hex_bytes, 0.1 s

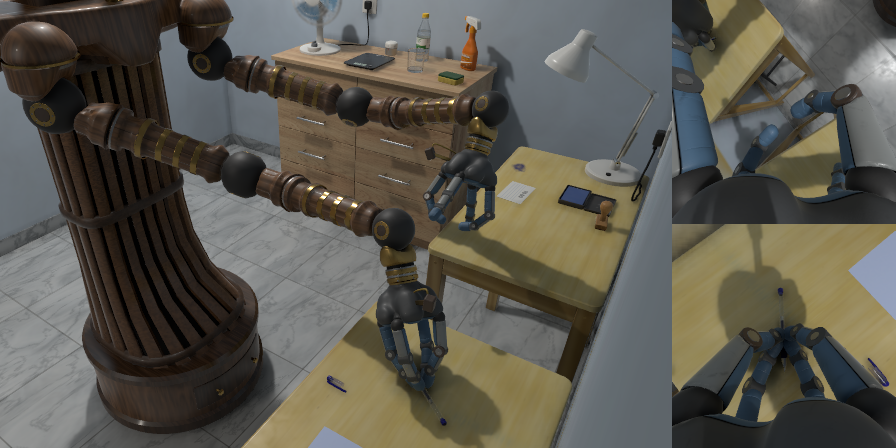R 162 770 674, 18 78 -59, -84 44 33, 1, tips 0 -10 180, 12 -1 181, 1 10 179, -14 -2 179. L 272 664 1032, -30 85 -44, -83 0 56, 32, tips 0 26 163, 143 0 160, 0 -26 163, -146 0 157. Camera 794, 0 54 84, 100 0 0

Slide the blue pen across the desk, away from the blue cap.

7FF7FF800800800800FFB8008008008117FB8068008008008008008007FF8007FF800800800D5D800800800800800800800800800800800800
